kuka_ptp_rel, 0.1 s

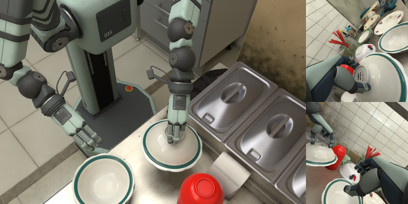R joints 162 6 -57 138 -66 13 -31, 442 -327 217, 43 28 -86, 90 -15 40, 49, tips 13 8 104, 17 70 105, 3 70 105, -11 71 103. L joints 126 -4 60 74 29 -12 -41, 568 -152 193, 11 -11 -99, -67 73 -15, 52, tips 13 -8 105, 20 -72 106, 5 -74 105, -8 -37 47. Torso joints 603. Camera 810 -465 884, -41 40 -82, 69 72 1

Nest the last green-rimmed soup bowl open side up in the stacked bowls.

R: PTP_REL {A1 0.12, A2 -5.25, A3 -0.05, A4 -2.76, A5 0.63, A6 -3.07, A7 10.81}
L: PTP_REL {A1 0.97, A2 3.14, A3 1.13, A4 4.82, A5 -1.79, A6 4.92, A7 0.57}
L: GRIP(37.8)
SET_torso({t1 -1.2})
